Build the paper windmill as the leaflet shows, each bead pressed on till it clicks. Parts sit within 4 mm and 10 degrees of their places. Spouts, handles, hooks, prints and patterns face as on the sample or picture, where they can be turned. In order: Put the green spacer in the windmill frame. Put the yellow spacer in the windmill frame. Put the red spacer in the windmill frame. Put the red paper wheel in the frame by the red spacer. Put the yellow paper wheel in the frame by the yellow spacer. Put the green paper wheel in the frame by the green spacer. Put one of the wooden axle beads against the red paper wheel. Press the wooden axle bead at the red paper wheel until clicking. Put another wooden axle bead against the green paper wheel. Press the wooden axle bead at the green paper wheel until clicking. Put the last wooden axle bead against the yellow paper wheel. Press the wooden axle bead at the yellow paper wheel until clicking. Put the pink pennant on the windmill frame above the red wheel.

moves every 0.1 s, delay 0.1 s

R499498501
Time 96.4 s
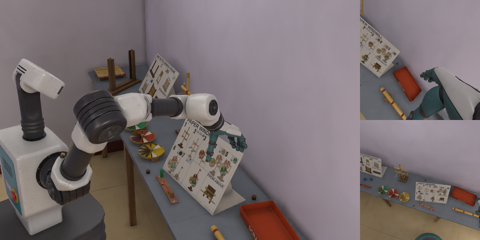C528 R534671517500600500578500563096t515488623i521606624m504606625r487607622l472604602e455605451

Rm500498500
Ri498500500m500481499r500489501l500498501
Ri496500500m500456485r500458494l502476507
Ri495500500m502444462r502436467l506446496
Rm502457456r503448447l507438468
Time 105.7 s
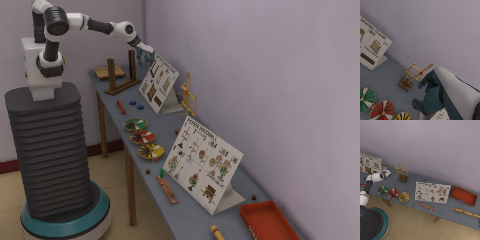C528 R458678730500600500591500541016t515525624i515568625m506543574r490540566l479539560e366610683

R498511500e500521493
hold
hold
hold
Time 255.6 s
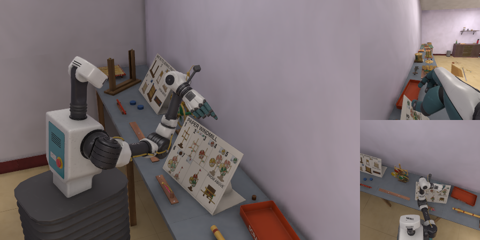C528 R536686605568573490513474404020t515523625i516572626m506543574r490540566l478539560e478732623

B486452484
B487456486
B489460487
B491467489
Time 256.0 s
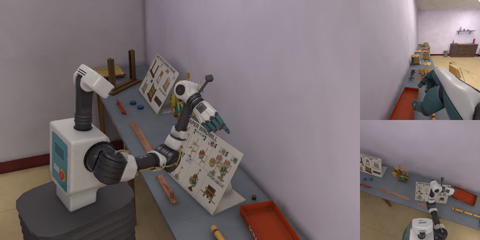C528 R545686579568573487509474404020t515523625i516572626m506543574r490540566l478539560e487732600

B492474491
B494481494
B497489497
hold
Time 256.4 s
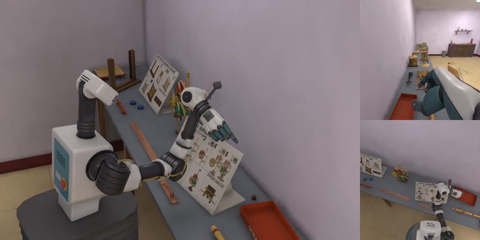C528 R550686563567573485506474404020t515523625i516572626m506543574r490540566l478539560e492732586

hold
hold
hold
hold
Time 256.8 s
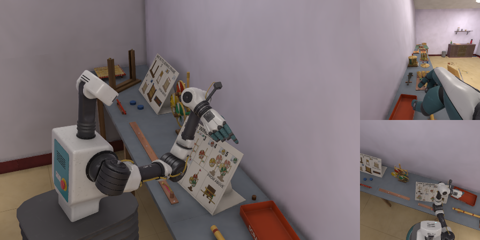C528 R550686563567572485506474404020t515523625i516572626m506543574r490540566l478539560e493732585

hold
hold
hold
R504502502499499501500
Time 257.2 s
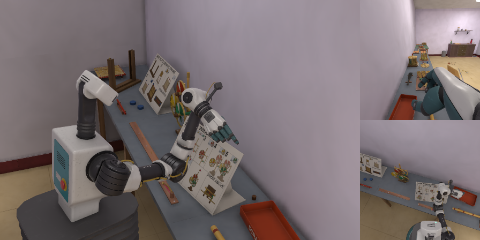C528 R550686562567573485506474404020t515523625i516572626m506543574r490540566l478539560e493732585

R510506503499497502500
R517511504496493505500
R521514505493488509500
R520514505491484512500
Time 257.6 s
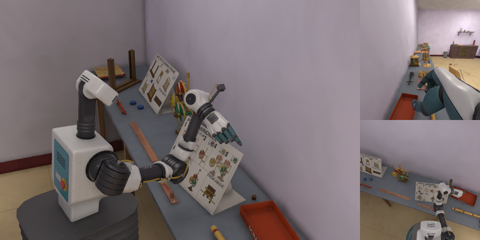C528 R554688563565574486511472405020t515523625i516572626m506543574r490540566l478539560e494733583

R518512505490481513500
R515510505489480513500
R514510505488480513500
R514510505488480513500
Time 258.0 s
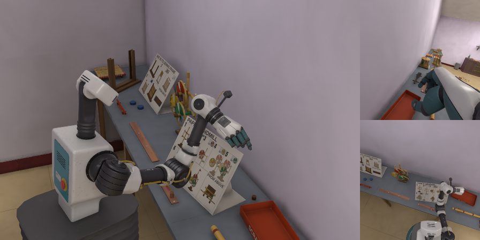C528 R562695565554584490540464415020t515523625i516572626m506543574r490540566l478539560e497735580

R514510506489480512500
R514511506489480512500
R513511506489480512500
R513511506488479511500
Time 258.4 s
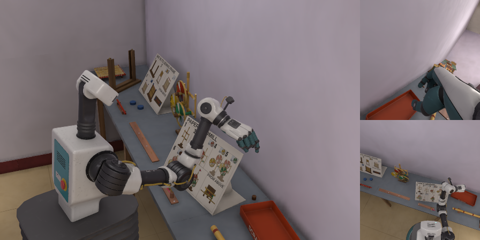C528 R568700567541591489567462436020t515523625i516572626m506543574r490540566l478539560e500736576

R513511507489479510500
R513513507489479510500
R513513507489478510500
R512513508489478509500
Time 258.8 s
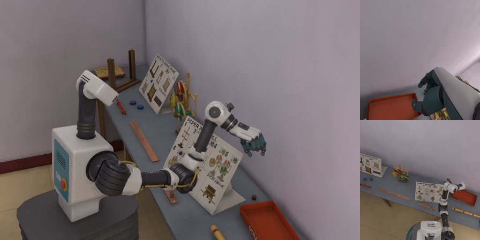C528 R574706570530594484588467465020t515523625i516572626m506543574r490540566l478539560e502737573

R511513508489478508500
R511513508489478508500
R511513508490478508500
R510514508490477507500
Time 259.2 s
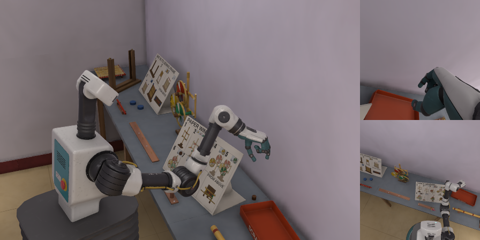C528 R579712573523595478597476499020t515523625i516572626m506543574r490540566l478539560e505737569

R509515508491477506500
R509516509491476506500
R509517510491476506500
R509517510491476505500
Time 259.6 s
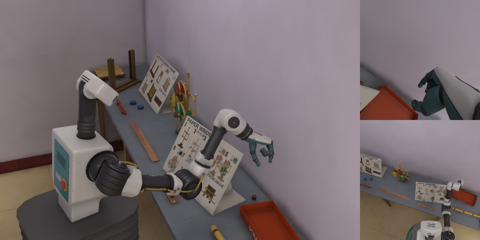C528 R583719576522594472594488533020t515523625i516572626m506543574r490540566l478539560e507738565

R507517510492476504500
R506517509493475504500
R506518509494475503500
R505518510494475503500
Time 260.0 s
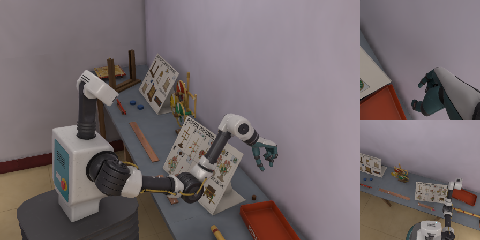C528 R587727579525592469577500563020t515523625i516572626m506543574r490540566l478539560e509739561

R504519510495475502500
R502519511495474501500
R501519510496474500500
R500520510497474500500
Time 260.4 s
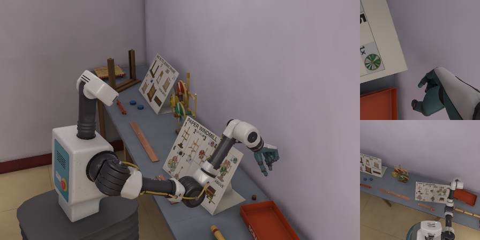C528 R590735583533590472550508586020t515523625i516572626m506543574r490540566l478539560e510741557

R499520510499474500500
R498521510500474499500
R496521510500474498500
R495521510501474497500
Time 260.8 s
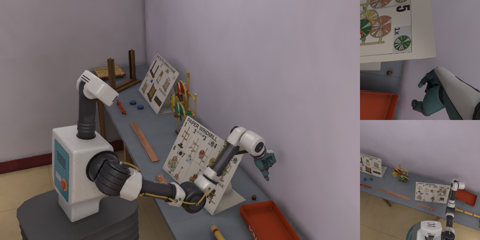C528 R591744588542589483516511598020t515523625i516572626m506543574r490540566l478539560e510744552

R493522510503474497500
R492522510504475496500
R491523509505475495500
R490523509507475494500
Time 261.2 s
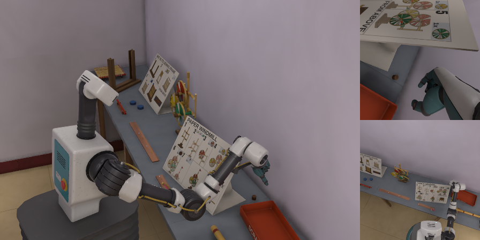C528 R589753593549587502481509598020t515523625i516572626m506543574r490540566l478539560e510748546

R489524508508476494500
R487529508509478494500
R486533508508481494500
R489531505506488496500
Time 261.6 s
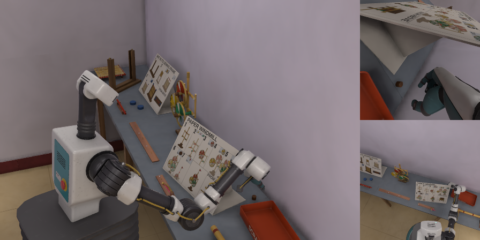C528 R585764597551581527450502587020t515523625i516572626m506543574r490540566l478539560e508753538

R494522503503495498500
R497511501
hold
hold
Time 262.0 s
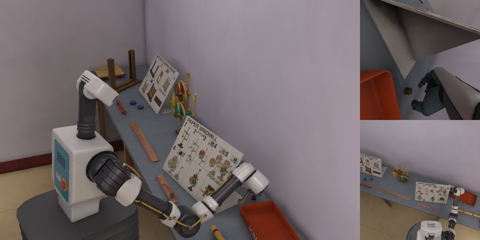C528 R583774599551578537441500581020t515523625i516572626m506543574r490540566l478539560e505757535

hold
R499501500t500504499i500495499
R499505500500499500500t500508498i500491498m500500498r500500498l500501498
R498510501t500503499i500497499m500501500r500500501l501500500
R498512501t500505499i500495499m500500499r500500499l501500499
